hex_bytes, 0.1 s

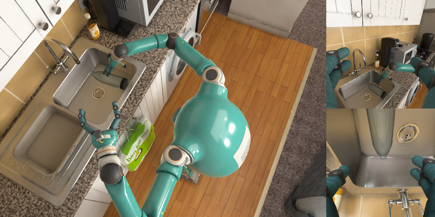R -373 1354 838, -45 88 16, -36 -1 -93, 101, tips 0 -60 145, 12 59 147, -12 58 147. L -264 859 351, -27 0 96, 96 0 27, 99, tips 0 59 146, 12 -58 146, -12 -58 147. Camera 2315, -4 93 38, 100 4 0

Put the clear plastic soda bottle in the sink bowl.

83F7C36DA80080080031A80080080080080080080080080080080080080080080035F800800800800800800800800800
